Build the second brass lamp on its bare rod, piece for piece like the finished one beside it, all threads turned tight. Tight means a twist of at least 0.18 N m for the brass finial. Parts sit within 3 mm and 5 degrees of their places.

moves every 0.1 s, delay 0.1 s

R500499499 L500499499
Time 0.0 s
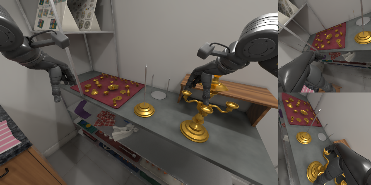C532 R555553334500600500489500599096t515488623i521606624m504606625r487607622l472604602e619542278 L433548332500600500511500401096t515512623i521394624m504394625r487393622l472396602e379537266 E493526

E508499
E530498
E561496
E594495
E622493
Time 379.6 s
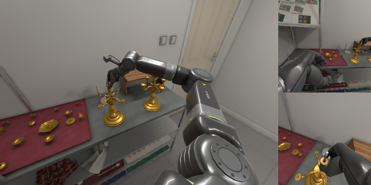C534 R456582381461590481451497587005t515533624i515561625m507545563r490543556l478542551e562554347 L389555221542572556564520426040t515480624i521426625m504426625r488425622l473423609e424551115 E453533

R500516501
R500510501t501510497i502489497
R500505500t500503499i500496499
Rt500499500i500501500
Rt500499500i500501500
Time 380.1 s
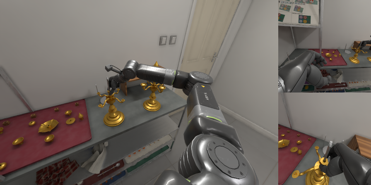C534 R456589381461590482451497587006t515532624i515562626m507545563r490543556l478542551e563555347 L389555221542572556564520426040t515480624i521426625m504426625r488425622l473423609e424551115 E453533

Rt500498500i500501500
Rt500498500i500502500
Rt500494500i500505500m500500502r500499501l500499501
Rt501493500i500508499m500499505r500497503
Ri500506500m500499504r500498506l501498505
Rt500496500m500499507r500499504l501499504
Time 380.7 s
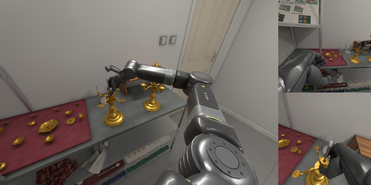C534 R456589381461590482451497587018t515524624i515571625m506544567r490540559l478540553e563555347 L389555221542572556564520426040t515480624i521426625m504426625r488425622l473423609e424551115 E453533

Rm500500506r500500503l501498504
Rm500500505r500500502l501500504
Rr500500502
Rm500500502r500500502
Rr500500502l500500501
Rr500500502l500500501
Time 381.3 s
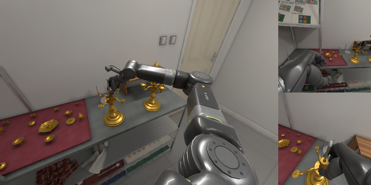C534 R456589381461590482451497587020t515522624i515572626m507543574r490540565l479539559e563555347 L389555221542572556564520426040t515480624i521426625m504426625r488425622l473423609e424551115 E453533

Rr500500502
R499500501
hold
R499500500
R499500500
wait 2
R503497503
R508493505
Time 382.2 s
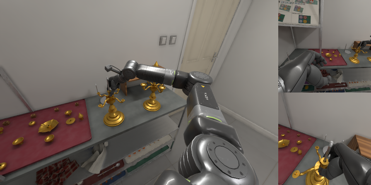C534 R456588381461590482451497587020t515522624i515572626m507543574r490540566l479539560e563555347 L389555221542572556564520426040t515480624i521426625m504426625r488425622l473423609e424551115 E453533

R515488509
R520483511t500497500i500503500
R521481507t500492500i500508500
R519482499t500491500i500509500
R516481483500500499500
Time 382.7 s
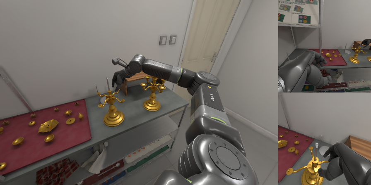C534 R466580383461590482451497587030t515516624i515579626m507543575r490540566l479539560e569554344 L389555221542572556564520426040t515480624i521426625m504426625r488425622l473423609e424551115 E453533

R513482470501500498500
R503485463501500497500
R491488460e497492500
R477494460500500498500
R465498463500500497500
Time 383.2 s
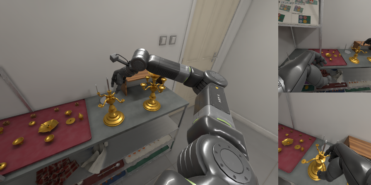C534 R465573365464592483452497587034t515513624i515581626m507543575r490540566l479539560e570551344 L389555222542572556564520426040t515480624i521426625m504426625r488425622l473423609e424551115 E453533

R456502470500500497500
R452504478501500497500
R449506489501501498500
R447508499501501498500e446492509
R447510506501500498500e447493505
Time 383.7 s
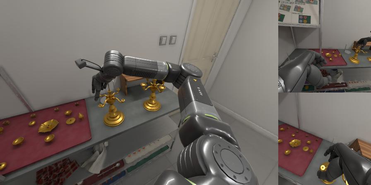C534 R440576355468594485452498588034t515513624i515581626m507543575r490540566l479539560e545547351 L389555222542572556564520426040t515480624i521426625m504426625r488425622l473423609e425551115 E453533

R447510508501500498500e446494501
R447509505501501498500
R447506499501501498500
R448504493
R449503488502500499500
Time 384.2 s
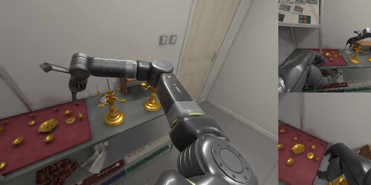C534 R412580355473595486453500588034t515513624i515581626m507543575r490540566l479539560e516544349 L389555221542572555564520426040t515480624i521426625m504426625r488425622l473423609e425551115 E453533

R451502483502500498500e449496482
R451500478e448494477
R453499476501501499500e450494473
R454502476501501498500
R457503477
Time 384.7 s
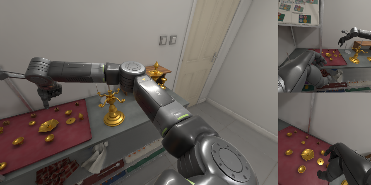C534 R386581344476596488453500588034t515513624i515581626m507543575r490540566l479539560e488543337 L389555222542571556564520426040t515480624i521426625m504426625r488425622l473423609e425551115 E453533

R463513480501500498500
R472525486502500498500
R482537491502501498500
R492546497501501499500
R499550500501501499500e494522496
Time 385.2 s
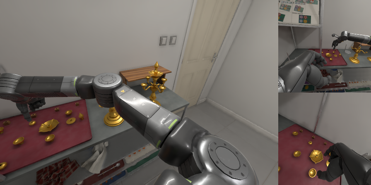C534 R373597338480598490454500589034t515513624i515581626m507543575r490540566l479539560e474552325 L389556222543571556564520426040t515480624i521426625m504426625r488425622l473423609e425551115 E453533

R501546501501500499500
R501536500
R501527500
R501520500
R501524501
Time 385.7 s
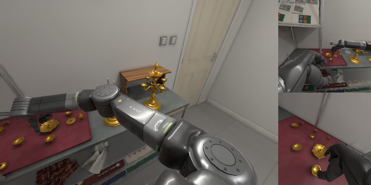C534 R373616338482598491454500589034t515513624i515581626m507543575r490540566l479539560e473561324 L389556222543571556564520426040t515480624i521426625m504426625r488425622l473423609e425551115 E453533

R502530500
R502527501
R501517500
R501508500
hold
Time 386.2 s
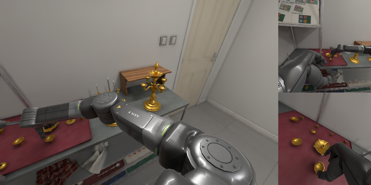C534 R373627337481598491454500589034t515513624i515581626m507543575r490540566l479539560e472567323 L389556222543571556564520426040t515480624i521426625m504426625r488425622l473423609e425551115 E453533

hold
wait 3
R502498501
hold
hold
hold
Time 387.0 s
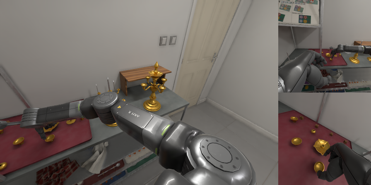C534 R373627338481598491454500589034t515513624i515581626m507543575r490540566l479539560e472567323 L389556222543571556564520426040t515480624i521426625m504426625r488425622l473423609e425551115 E453533

R502503499e498498499
R503509499
R504516499
R504521499
R503521499
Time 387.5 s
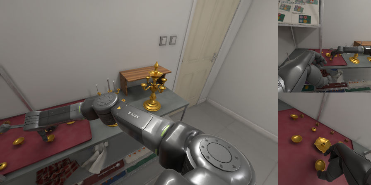C534 R374633337481598491454500589034t515513624i515581626m507543575r490540566l479539560e473570323 L389556222543571556564520426040t515480624i521426625m504426625r488425622l473423609e425551115 E453533

R502517500
R501509501
hold
R501499500
Rt500504500i500497500
